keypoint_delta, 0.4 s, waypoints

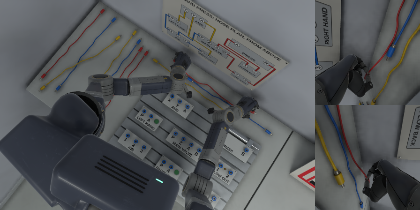R 435 1224 222, 65 71 -26, 39 -2 92, 2, tips 17 34 107, 19 57 108, 6 45 62, -10 43 56, -22 42 51. L 92 1226 461, -39 81 44, -75 0 -67, 2, tips 18 -34 106, 18 -57 108, 6 -45 63, -10 -43 56, -22 -42 51. Base. Camera 1237, 0 98 20, 100 0 0

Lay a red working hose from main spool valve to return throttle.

R503428472470530529470526518t502505497i501495498m500500501r500500500l500500500 L461423473531524474526524466t501494497i501507497m500500500r500500500l501501501 B500500500
